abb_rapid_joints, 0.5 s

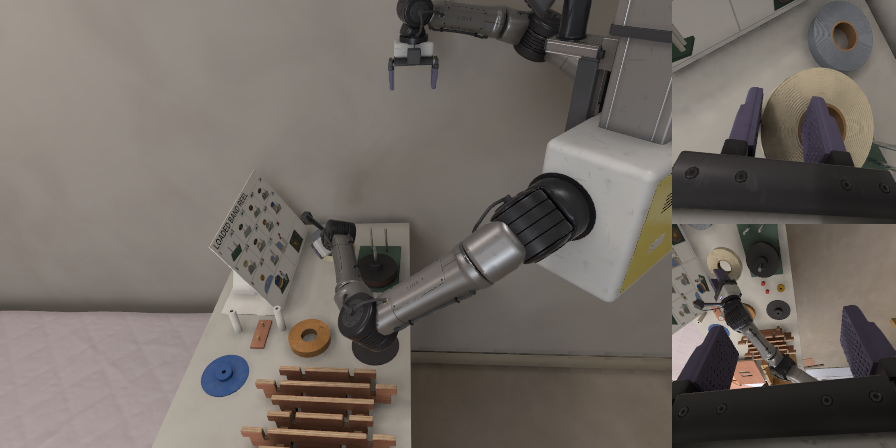R joints 114 7 -85 66 -68 103 -75, 546 29 574, -1 7 -100, -66 -75 -5, 94. L joints 34 40 -42 88 29 -53 -137, 646 312 127, 70 -5 -71, 7 -99 14, 37. Torso joints 453. Base. Camera -307 816 987, 70 -41 -59, -57 -81 -12
T_ROB_R: MoveAbsJ [114.2,6.7,-85.4,66.4,-68.3,102.6,-75.0], vmax, fine, tool0;
T_ROB_R: g_MoveTo 94.0;
T_ROB_L: MoveAbsJ [34.3,39.8,-41.7,87.8,28.9,-52.8,-137.1], vmax, fine, tool0;
T_ROB_L: g_MoveTo 37.3;
Set_torso [453.4];
Set_base [0.0,0.0,0.0];

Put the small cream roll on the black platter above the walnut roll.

T_ROB_L: MoveAbsJ [31.0,44.3,-41.6,106.5,28.5,-61.9,-131.7], vmax, fine, tool0;
T_ROB_L: g_MoveTo 21.6;
Set_base [-0.2,0.0,0.0];
